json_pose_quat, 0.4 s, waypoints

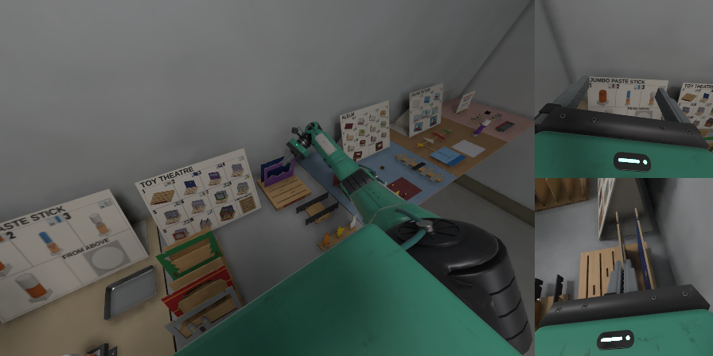R 660 -447 146, 1 79 -61, 100 -1 0, 2. L 467 516 483, 95 -11 -29, -13 -99 -5, 110. Base. Head -30 46. Camera 124 -41 730, 60 -35 -72, -50 -86 0
{"right": {"position": [0.660, -0.447, 0.146], "rotation": [0.309, -0.639, -0.632, -0.312], "gripper": 0.002}, "left": {"position": [0.467, 0.516, 0.483], "rotation": [0.018, 0.801, -0.067, 0.595], "gripper": 0.110}, "base": [0.000, 0.000, 0.000], "head": [-0.527, 0.799]}

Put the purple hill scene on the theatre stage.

{"right": {"position": [0.660, -0.446, 0.145], "rotation": [0.309, -0.639, -0.631, -0.313], "gripper": 0.020}}
